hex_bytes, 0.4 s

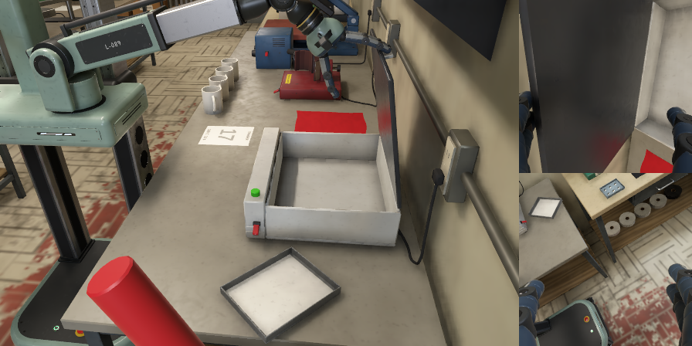R -762 278 583, 59 77 -24, -56 17 -81, 126, tips 0 -75 146, 12 74 147, -12 74 147. L 220 327 963, 71 70 -9, -70 71 9, 126, tips 0 75 146, 12 -79 145, -12 -79 145. Camera 692, -2 53 85, 100 3 0

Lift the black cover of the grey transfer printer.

8017FF8018008008000008008008008008008008008008007FF79A85F8378037FD0D580080080080083B811800838811
